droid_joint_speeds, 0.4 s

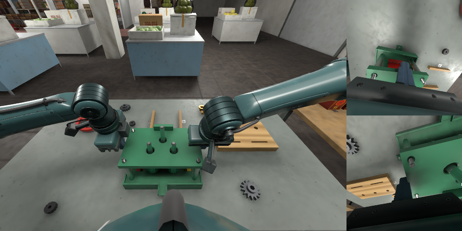R joints 111 32 -113 130 -105 74 100, 381 -99 940, 35 -2 -94, 0 100 -2, 0. L joints 79 51 -79 128 76 -93 -13, 384 170 938, 18 -1 -98, 98 4 18, 0. Torso joints 372. Base. Head 0 41. Camera 114 0 1308, 75 0 -66, 0 -100 0

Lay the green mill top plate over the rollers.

[0.01, 0.17, -0.04, 0.07, -0.03, -0.01, -0.10, 1.00, -0.02, 0.16, 0.03, 0.03, 0.02, 0.03, -0.13, 1.00, 0.000, 0.000, 0.000, 0.000, 0.00, 0.00]
